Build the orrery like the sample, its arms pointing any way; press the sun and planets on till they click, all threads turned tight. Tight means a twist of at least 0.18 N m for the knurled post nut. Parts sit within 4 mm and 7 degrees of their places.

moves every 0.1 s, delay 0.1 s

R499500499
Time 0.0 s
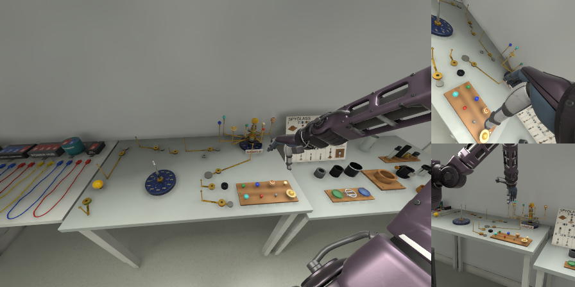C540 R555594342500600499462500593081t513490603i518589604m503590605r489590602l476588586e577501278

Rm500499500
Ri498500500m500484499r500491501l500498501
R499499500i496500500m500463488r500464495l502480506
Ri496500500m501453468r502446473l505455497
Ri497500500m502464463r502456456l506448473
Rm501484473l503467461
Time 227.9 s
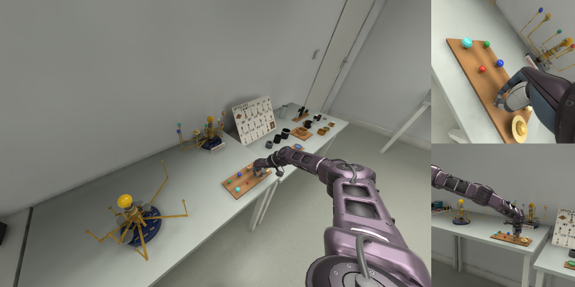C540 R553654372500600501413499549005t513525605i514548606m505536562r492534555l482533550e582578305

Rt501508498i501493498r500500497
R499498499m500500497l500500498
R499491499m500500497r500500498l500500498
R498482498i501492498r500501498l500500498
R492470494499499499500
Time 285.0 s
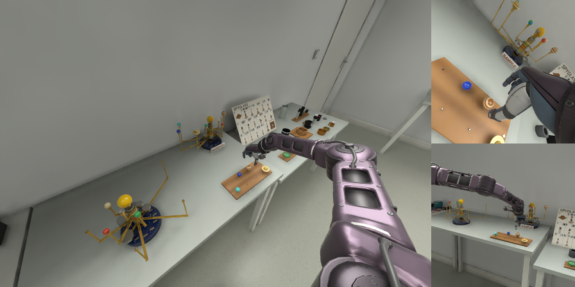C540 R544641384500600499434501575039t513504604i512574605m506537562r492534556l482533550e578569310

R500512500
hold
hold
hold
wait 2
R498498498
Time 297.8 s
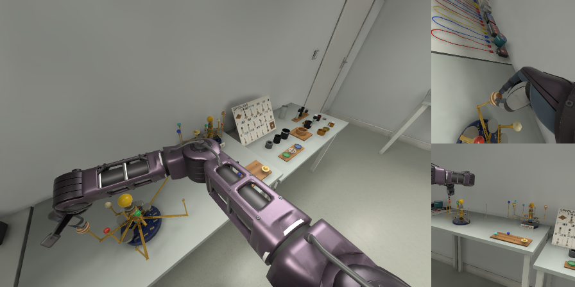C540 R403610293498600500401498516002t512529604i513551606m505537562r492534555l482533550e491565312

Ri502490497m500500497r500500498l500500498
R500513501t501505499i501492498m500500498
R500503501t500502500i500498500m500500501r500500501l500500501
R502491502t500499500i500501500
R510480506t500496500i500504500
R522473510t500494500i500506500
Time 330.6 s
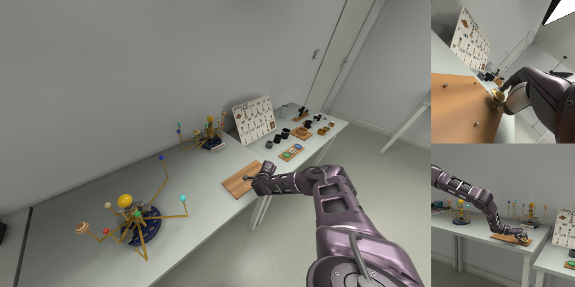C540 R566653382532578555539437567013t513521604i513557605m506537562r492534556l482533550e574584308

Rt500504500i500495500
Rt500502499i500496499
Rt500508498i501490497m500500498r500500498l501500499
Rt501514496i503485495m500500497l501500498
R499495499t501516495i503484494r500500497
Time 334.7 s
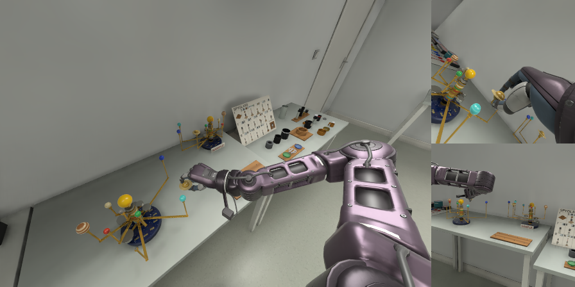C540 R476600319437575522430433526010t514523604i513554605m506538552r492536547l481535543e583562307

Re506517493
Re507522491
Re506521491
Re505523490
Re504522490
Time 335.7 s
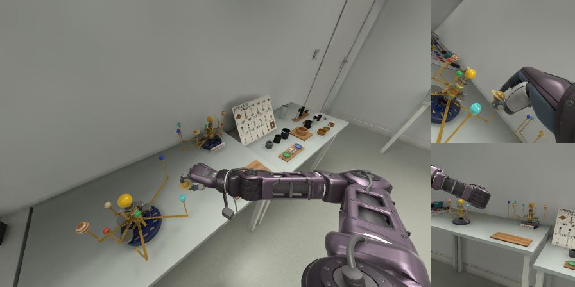C540 R476600319437575522430434526010t513523604i513554605m506538552r492536547l481535543e586582299

Re498524489
Re497526487
Re495528486
Re494526487
hold
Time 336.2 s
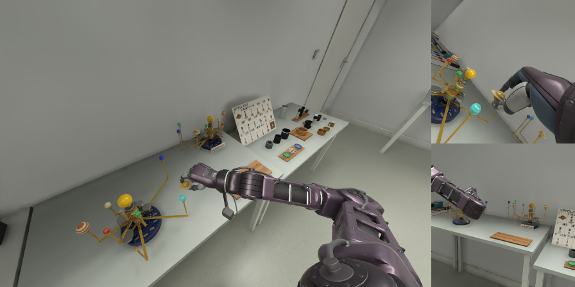C540 R476600319437575522430433526010t513523604i513554605m506538552r492536547l481535543e584595293

Re498507496
hold
hold
R495497495500497500500
R491494489500494500500
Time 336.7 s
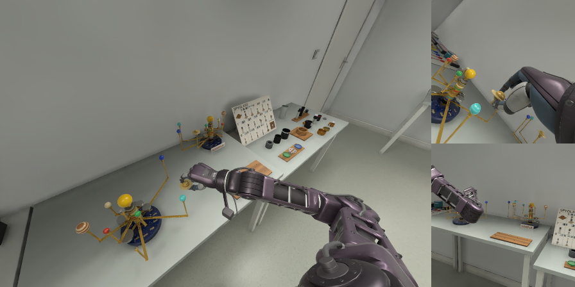C540 R475599319437575521430433525010t513523604i513554605m506538552r492536547l481535543e583597293

R483492479500489500500
R476491470500485500500
R470490463500483500500
R468491460500482501500
R467492459500481501500
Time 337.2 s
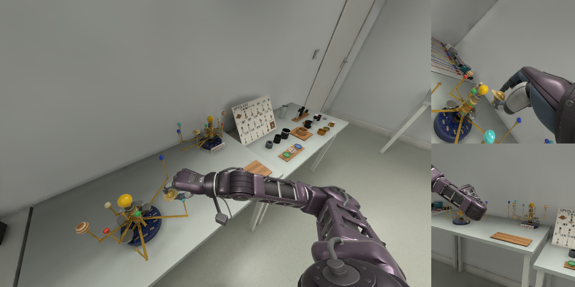C540 R464595304433574506426433508010t513523604i513554605m506538552r492536547l481535543e574597301

R467493459500480500500
R468495461500480500500
R470499464500480500500
R474507469499481501500
R480516474499481501500
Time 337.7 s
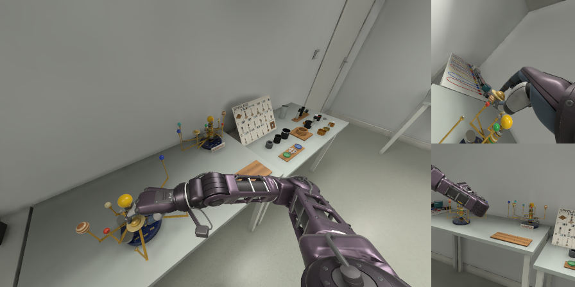C540 R450594287434574486428433485010t513523604i513554605m506538552r492536547l481535543e559598309

R488529484499482500500e487489510
R494538495500484500500
R498534500
R499523499500496501500
R500512498
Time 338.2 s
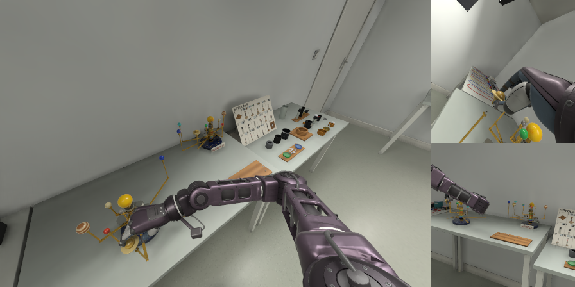C540 R446609281439573470434432469010t513523604i513554605m506538552r492536547l481535543e553598311

hold
hold
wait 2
R499500500
R500501501
R500502501
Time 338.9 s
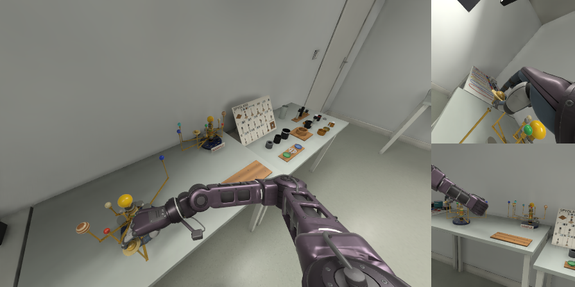C540 R446610281439573470434432469010t513523604i513554605m506538552r492536547l481535543e553599310

R500503500
R499504499
R499505498
R499505499
R499505499
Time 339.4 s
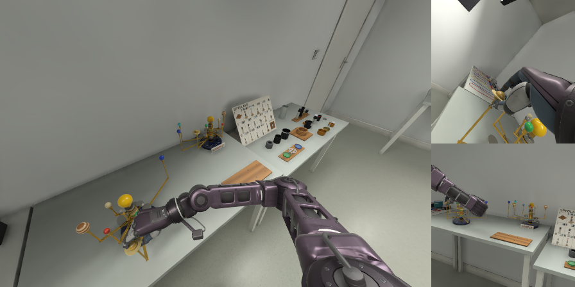C540 R446612281439573469434432469010t513523604i513554605m506538552r492536547l481535543e553600309

hold
hold
hold
hold
hold
R500501500
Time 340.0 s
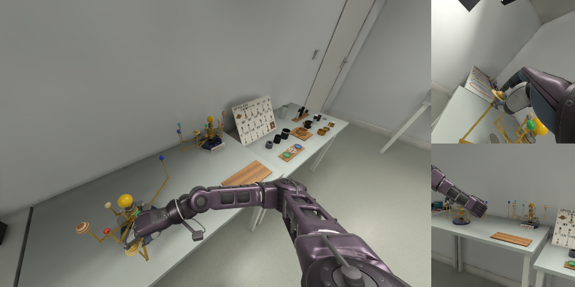C540 R446613282439573469434432469010t513523604i513554605m506538552r492536547l481535543e553601309

hold
R499501499
R499501499
hold
hold
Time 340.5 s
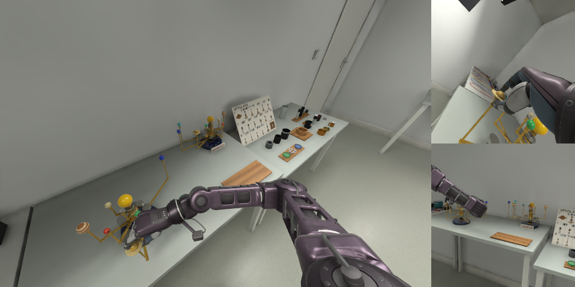C540 R446613282439573470434432469010t513523604i513554605m506538552r492536547l481535543e553601309

Rt500508498i501492498
Rt501500500i500499500
Rt500498500i500502500
Rt500496500i500504500
Rt500490500i500510500m500499502r500500501l500500501
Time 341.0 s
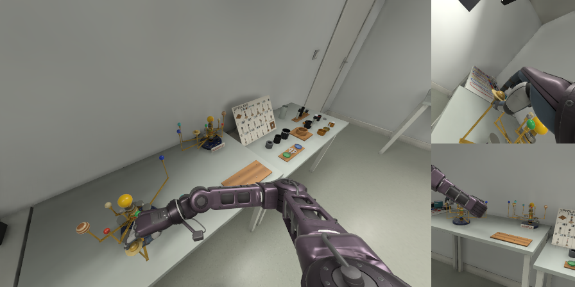C540 R446613282439573470434432469014t513521604i512557605m506538552r492536547l481535543e553601309

Ri500511500m500499505r500498505l501499504
Ri500507500r500499503l500499503
Rm500500505r500498505l501499505
Rm500500505r500499504
Rm500500505l501499503
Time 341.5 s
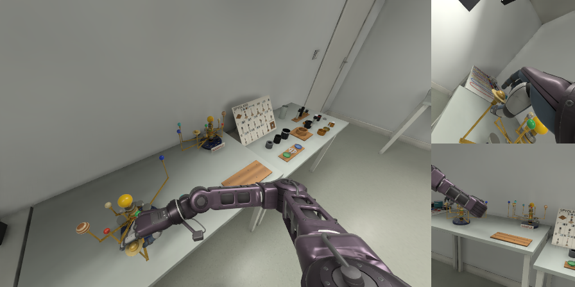C540 R446614282439573470434432469027t513512604i512567605m506537559r492534553l482533548e553601309

R501499500
R504498501r500500501l500500501
R506496502r500500501l500500501
R508493503
R506489503
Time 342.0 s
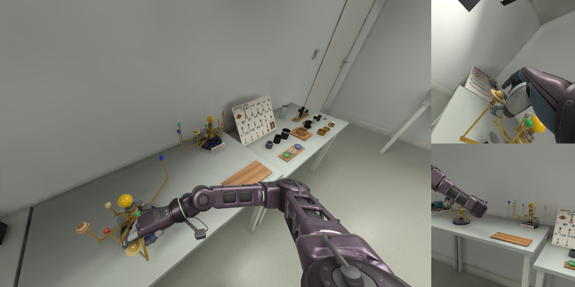C540 R449612283439573470434432469027t513512604i512567605m506537562r492534555l482533550e556600309

R503484501e504487507
R500485500
R499491499
hold
hold
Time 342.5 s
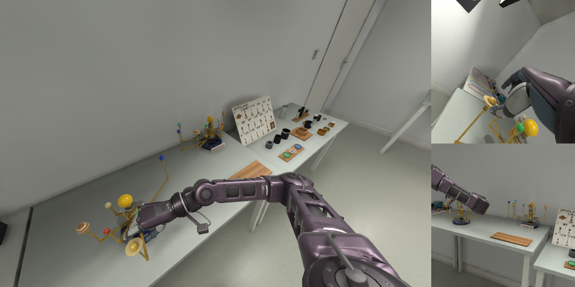C540 R450607283439573470434432469027t513512604i512567605m506537562r492534555l482533550e556596311

hold
R498500498503500494500t500505500i500495500
R496500497505500489500
R495500497507499486500t500505500i500494500
R495500497507499486500t500504500i500494500
R495500497508500486500t499504500i500494500
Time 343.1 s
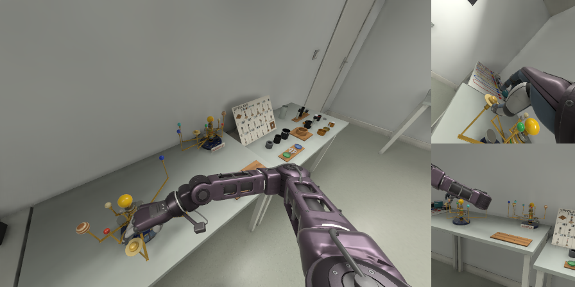C540 R449608283450583474425444464020t513516604i512561606m506537562r492534555l482533550e551587317

R495500497508500486500t499504500i500494500
R495500497507500486500t500504500i501494500
R494500497507500486500t500504500i500494500
R494500497507501486500t500505500i500494500
R495500496508501486500t500505500i500494500
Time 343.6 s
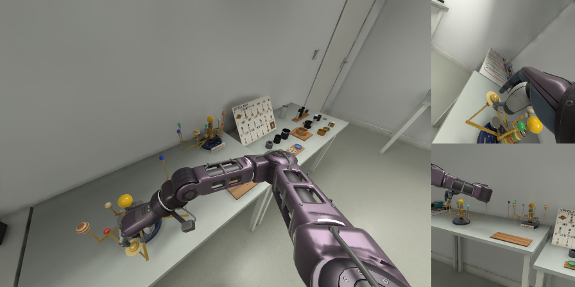C540 R447608282471595485415468459010t512522605i513552606m506537562r492534555l482533550e540579321

R495500496507500486500t500505500i501494500
R495501496507500486500t500505500i501493500
R495501496507500486500t500505500i501494499
R495501497507500486500t500505500
R496501498505500491500t500505500
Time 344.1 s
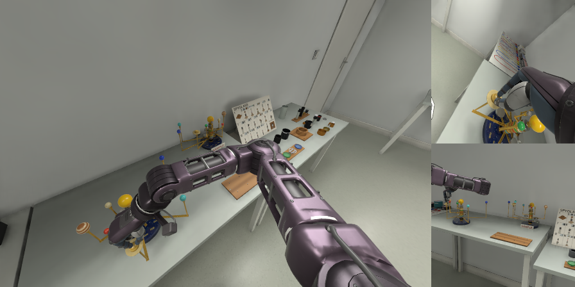C540 R446609281492600496410491457000t513529605i514544606m506537562r492534555l482533550e529573323

R498501498t500505500
R500505498t500506500
R500509499t500505498i500497499
R500514499t501509496i501492497m500500498r500500498l500500498e500505499
R500518500m500500497
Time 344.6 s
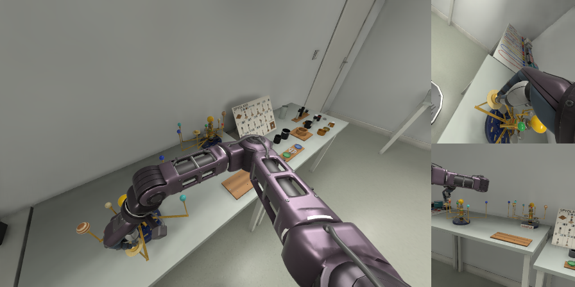C540 R445610281499600500410499457000t512533605i514544605m506537562r492534555l482533550e524570323

R500518500r500500497
Rt501510497m500500497l500500498
hold
Rm500500498r500501498
hold
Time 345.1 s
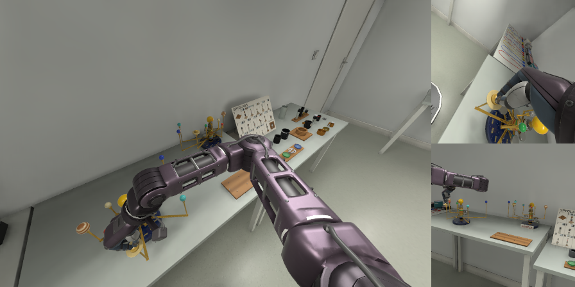C539 R445610281498600501410499457000t512531605i514542605m506537557r492534551l482533547e524570324

R499509503t501507498i501496498l500501499
R499497503t500493501i499511502m500500502r500500502l500500501
R505484507499502498500t500477500i498527501m499500504r500499504l500500502
R514473514499505500500t500471500i498532500m499500505
R525467523500510500500m500500502
R532469530500513500500m500500502r500500502l500500501
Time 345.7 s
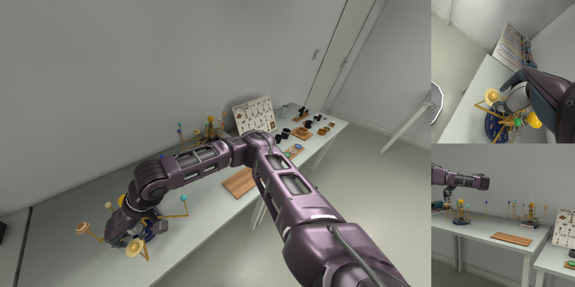C540 R449603284500600500408500461031t512510605i512569606m505537561r492534554l482533548e532564324

R535470534500515500500m500500501l500500501
R536472536500515500500i501501500l501500502
R536473535500515500500
R534475533500514499500
R528479527500512499500
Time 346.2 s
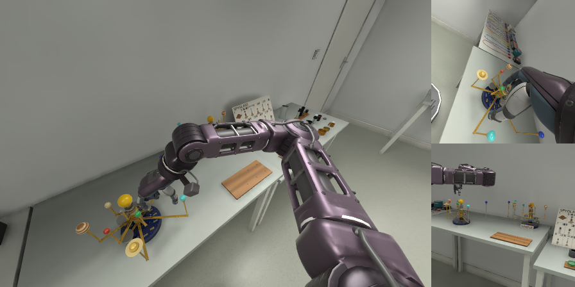C540 R466589302499600500401499485041t512503605i513576605m505537563r492534556l482533550e555557322

R520484520501509499500e525489492
R511491511
R504496504500502500500
hold
hold
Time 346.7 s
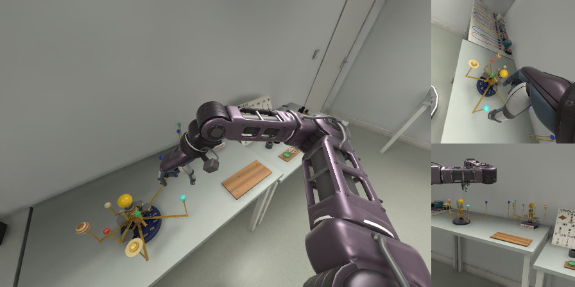C540 R474583309500600500400500496041t512503605i513576605m505537563r492534556l483533550e562554320

hold
hold
hold
hold
R499500499
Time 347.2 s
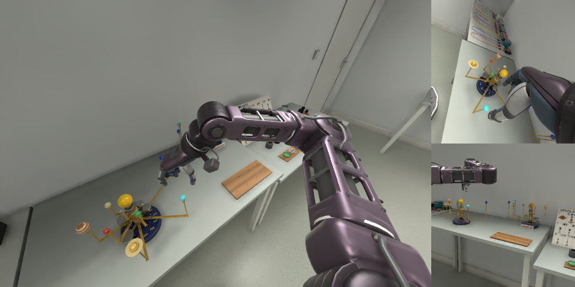C540 R474583309500600500400500496041t512503605i513576605m505537563r492534556l483533550e561554320

hold
hold
hold
hold
hold
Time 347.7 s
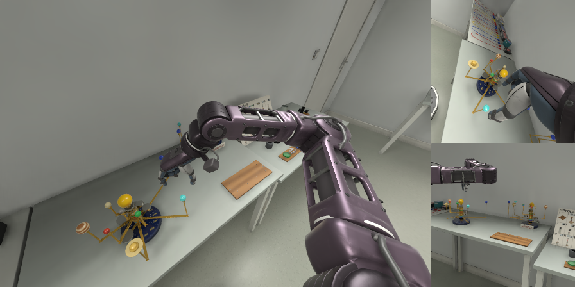C540 R474583309500600500400500496041t512503605i513576605m505537563r492534556l483533550e561554320

done
